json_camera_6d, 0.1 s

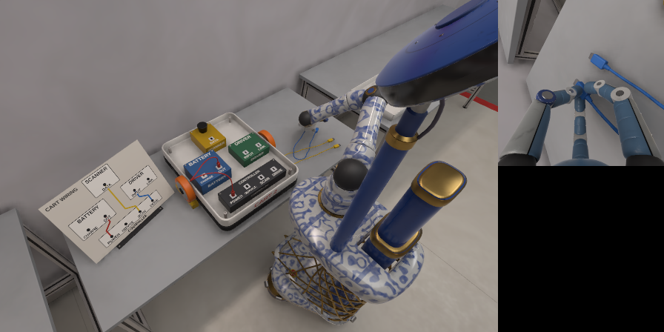R 337 -234 1550, 26 -4 97, -40 91 14, 9, tips 0 -6 145, 14 6 145, -14 6 145. Base. Camera 1824, 1 -64 -76
{"arm": {"position": [0.337, -0.234, 1.550], "rotation": [0.880, 0.422, -0.219, -0.399, 0.906, 0.141], "gripper": 0.009, "thumb": [0.000, -0.006, 0.145], "index": [0.014, 0.006, 0.145], "middle": [-0.014, 0.006, 0.145]}, "base": [0.000, 0.000, 0.000]}

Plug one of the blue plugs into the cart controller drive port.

{"arm": {"position": [0.326, -0.233, 1.500], "rotation": [0.715, 0.670, -0.201, -0.641, 0.742, 0.194], "gripper": 0.000, "thumb": [0.000, -0.003, 0.143], "index": [0.003, 0.003, 0.140], "middle": [-0.003, 0.003, 0.140]}, "base": [0.000, 0.000, 0.000]}
